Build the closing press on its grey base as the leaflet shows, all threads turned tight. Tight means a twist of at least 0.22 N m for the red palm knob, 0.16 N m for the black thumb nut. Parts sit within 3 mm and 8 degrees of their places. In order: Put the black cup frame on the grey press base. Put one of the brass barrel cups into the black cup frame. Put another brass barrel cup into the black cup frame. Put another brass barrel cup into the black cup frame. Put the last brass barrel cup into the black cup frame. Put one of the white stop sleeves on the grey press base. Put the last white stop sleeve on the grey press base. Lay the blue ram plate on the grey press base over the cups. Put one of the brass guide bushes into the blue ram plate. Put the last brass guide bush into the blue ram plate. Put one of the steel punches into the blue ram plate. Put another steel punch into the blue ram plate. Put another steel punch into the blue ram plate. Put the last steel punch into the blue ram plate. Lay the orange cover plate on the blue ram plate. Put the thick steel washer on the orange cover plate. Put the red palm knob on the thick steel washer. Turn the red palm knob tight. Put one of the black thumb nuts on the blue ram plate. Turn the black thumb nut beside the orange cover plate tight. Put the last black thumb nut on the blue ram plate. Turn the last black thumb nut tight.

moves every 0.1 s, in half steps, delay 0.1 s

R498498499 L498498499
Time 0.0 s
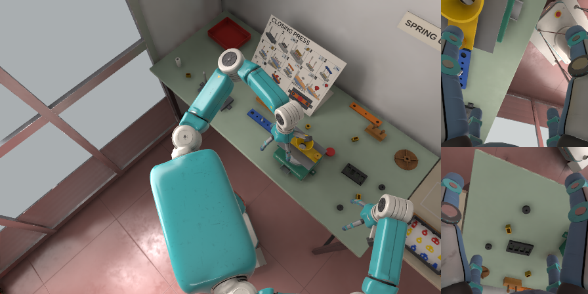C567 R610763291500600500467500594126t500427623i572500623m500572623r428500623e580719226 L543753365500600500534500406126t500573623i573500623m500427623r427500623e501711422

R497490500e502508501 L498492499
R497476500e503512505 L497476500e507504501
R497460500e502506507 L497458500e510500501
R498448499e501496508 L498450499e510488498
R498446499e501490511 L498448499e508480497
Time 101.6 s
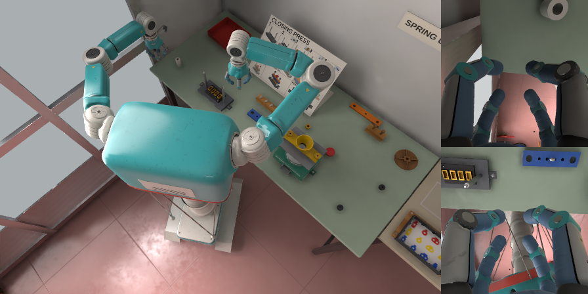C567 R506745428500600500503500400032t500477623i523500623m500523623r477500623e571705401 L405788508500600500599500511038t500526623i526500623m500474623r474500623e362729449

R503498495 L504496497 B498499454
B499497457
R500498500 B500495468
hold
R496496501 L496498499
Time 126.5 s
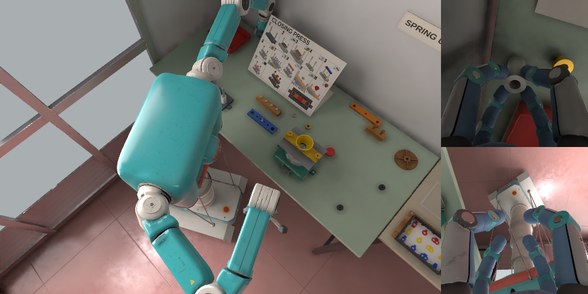C567 R519745296500600500400500506032t500477623i523500623m500523623r476500623e485705233 L543803547503600505524504403022t500518624i518500624m500483624r481500623e504708498

Lt500497498i495500498m500505498r504500498
Lt500493497i491500495m500510495r509500496
Lt500491497i489500494m500512494r511500495
L500492500t500492497r510500495
L500484500i490500495
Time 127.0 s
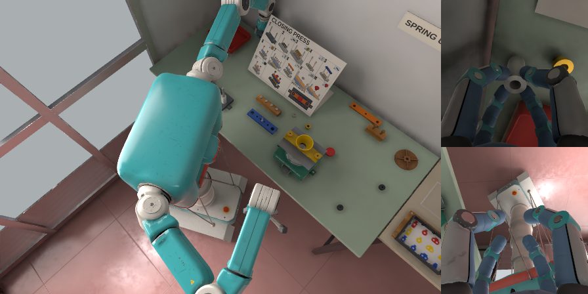C567 R519745296500600500400500506032t500477623i523500623m500523623r476500623e485705233 L543803547503600505524504403020t500517623i516500623m500484623r482500623e504708498

L500468500r510500495
L498450501
L498452501
L498474501
hold
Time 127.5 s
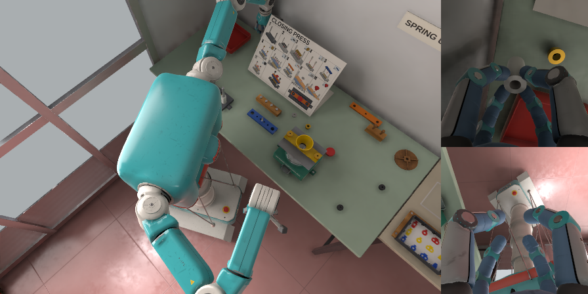C567 R519745296500600500400500506032t500477623i523500623m500523623r476500623e485705233 L543794547503600505524504403020t500517623i516500623m500484623r483500623e500703499

L500498500
hold
L484480494
L457452485
L450422482
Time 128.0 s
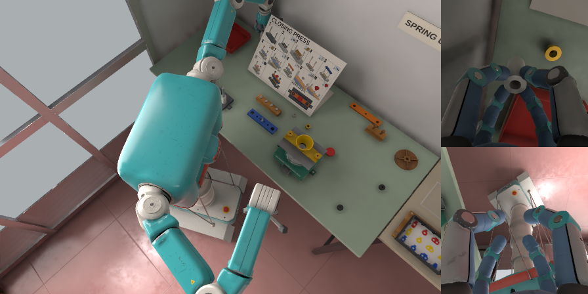C567 R519745296500600500400500506032t500477623i523500623m500523623r476500623e485705233 L541792546503600505524504403020t500517623i516500623m500484623r483500623e498702499

L468404488
L489396497
L500394500
L500392500
L498390501
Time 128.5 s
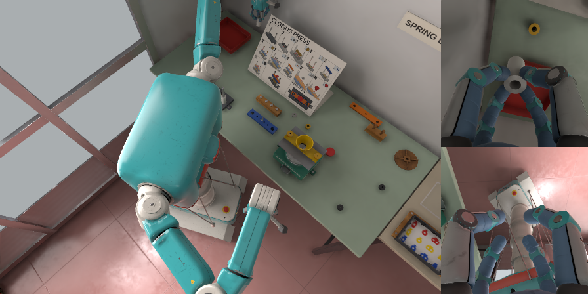C567 R519745296500600500400500506032t500477623i523500623m500523623r476500623e485705233 L535766544503600505524504403020t500517623i516500623m500484623r483500623e480690498

L498390501
L501392502
L502398493
L504410482501500502500
L506432461
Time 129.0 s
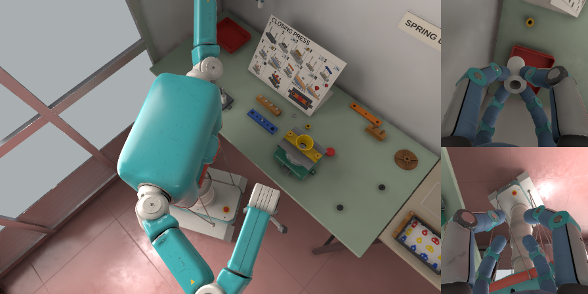C567 R519745296500600500400500506032t500477623i523500623m500523623r476500623e485705233 L535738543503600505525504403020t500517623i516500623m500484623r483500623e476685496

L512460435e475488492
L514480412
L515492401498502501500
L514498397
L515498395498502501500
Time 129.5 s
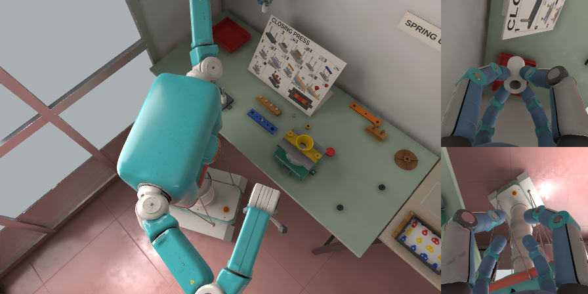C567 R519745296500600500400500506032t500477623i523500623m500523623r476500623e485705233 L538730522502600505524504403020t500517623i516500623m500484623r483500623e471681493

L515498393
L515498395498502499500
L516498396
L516498396498502501500
L517498394e527508507
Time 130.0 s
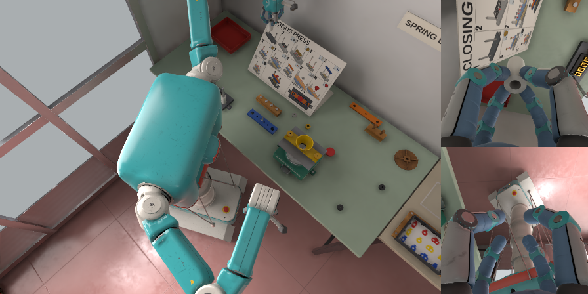C567 R519745296500600500400500506032t500477623i523500623m500523623r476500623e485705233 L543730494502600504522503403020t500517623i516500623m500484623r483500623e469678491

L517498394498502501500
L515498395
L515498395
L516498396498502501500
L516498396
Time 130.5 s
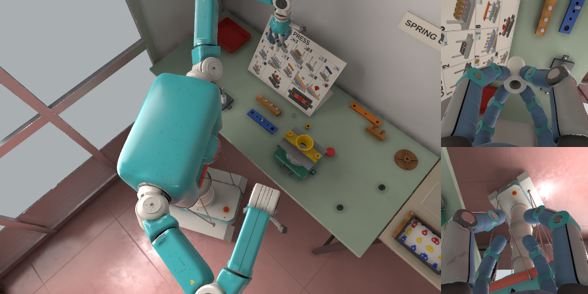C567 R519745296500600500400500506032t500477623i523500623m500523623r476500623e485705233 L547730465502600503521503402020t500517623i516500623m500484623r483500623e479681494

L516498396
L515498395498500501500
L517498394498502499500e639590480
L517498394498502499500e631566455
L515498393e610530440
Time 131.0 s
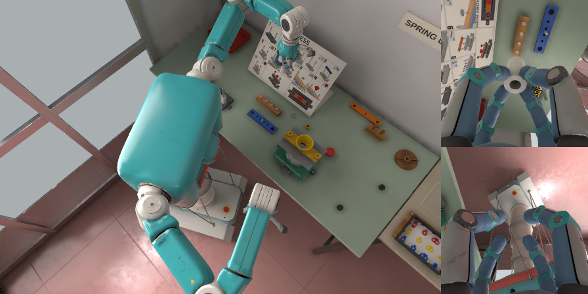C567 R519745296500600500400500506032t500477623i523500623m500523623r476500623e485705233 L552730437502600502519502402020t500517623i516500623m500484623r483500623e510699494

L515498393498500501500e591500430
L515498395498502501500e576486428
L516498396e565476425
L515498395498502501500e556466421
L514496395e550468416
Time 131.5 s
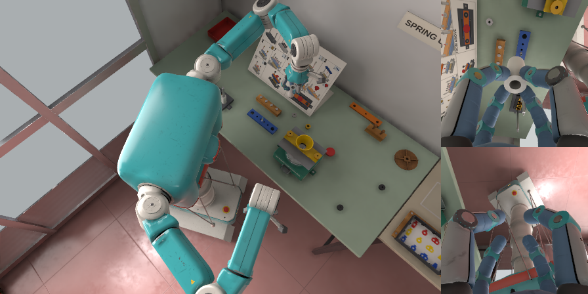C567 R519745296500600500400500506032t500477623i523500623m500523623r476500623e485705233 L557730408501600502518502402020t500517623i516500623m500484623r483500623e534700475

L514496397498502501500e549484412
L516498396e546492407
L515498395498502501500e535482406
L515498395e526480404
L514496395498502499500i491501496m499511495
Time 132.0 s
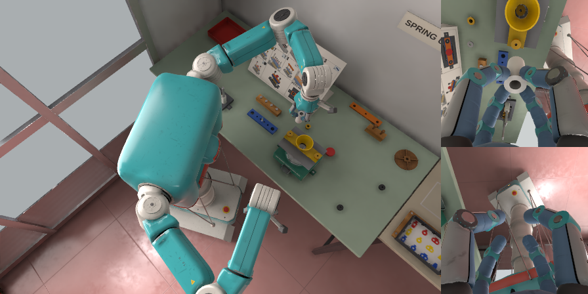C567 R519745296500600500400500506032t500477623i523500623m500523623r476500623e485705233 L562730379500600501516501401020t500517623i516500623m500484623r483500623e547694450

L514498397m499511495
L516500398m499511495
L516504403498502501500m499511495
L511520418m499511495
L507544442m499511495
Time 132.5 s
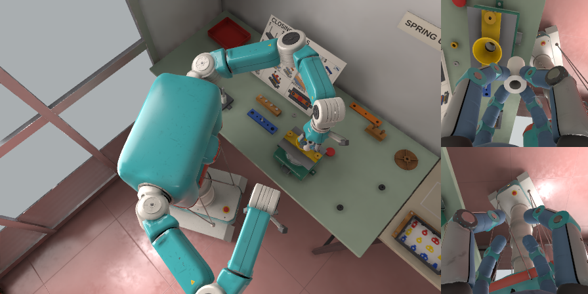C567 R519745296500600500400500506032t500477623i523500623m500523623r476500623e485705233 L566732352500600500515500401020t500517623i516500623m500484623r483500623e551693423

L501568467m499511495
L499588488m499511495
L498576499m499511495
L498538501m499511495
Lm499511495
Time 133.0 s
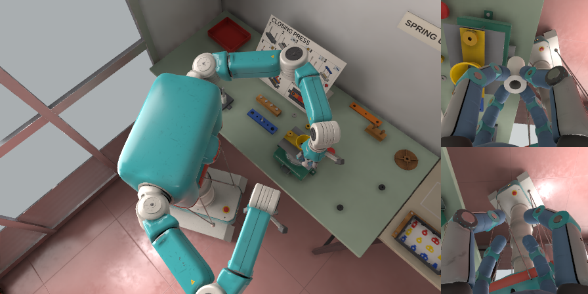C567 R519745296500600500400500506032t500477623i523500623m500523623r476500623e485705233 L567750346500600500515500401020t500517623i516500623m500484623r483500623e553703416

Lm499511495
Lm499511495
L499496502m499511495
Lm498511495r510501496
L499496502i491501496m498511495r510501496
Li491501496m498511495
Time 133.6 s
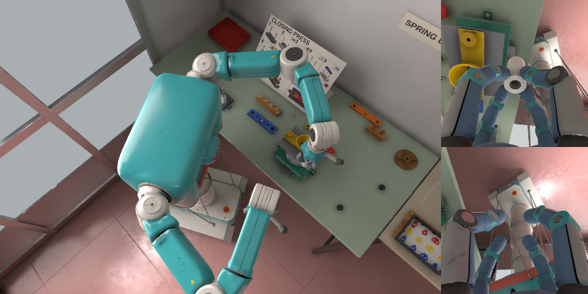C567 R519745296500600500400500506032t500477623i523500623m500523623r476500623e485705233 L567750346500600500515500401020t500517623i516500623m500484623r483500623e553703417

Li491501496m498511495
L498496501i491501496m498511495
Li491501496m498511495
Li491501496m498511495 B499500501
Li491501496m498511495 B496500509
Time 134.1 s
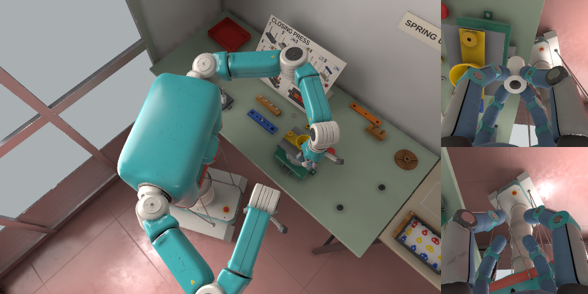C567 R519745296500600500400500506032t500477623i523500623m500523623r476500623e485705233 L567750346500600500515500401020t500517623i516500623m500484623r483500623e553703417

Li491501496m498511495 B489500524
Li491501496m498511495r510501495 B481500542
L493494506i491501496m498511495r510501495 B476501554
R496496503 Li491501496m498511495r510501495 B472502564
Li491501496m498511495 B470503573
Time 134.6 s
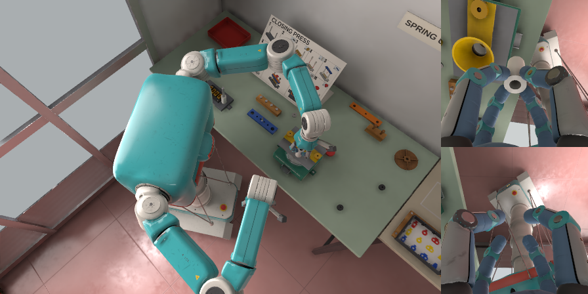C567 R517745304500600500400500497032t500477623i523500623m500523623r476500623e490705238 L560750358500600500524500403020t500517623i516500623m500484623r483500623e540703427

Li491501496m498511495r510501496 B472504576
L500498502i491501496m498511495r510501496 B476506574
R502498500 Li491501496m498511495r510501496 B481507567
Li491501496m498511495 B488509555
L500498500i491501496m498511495r510501495 B495510536
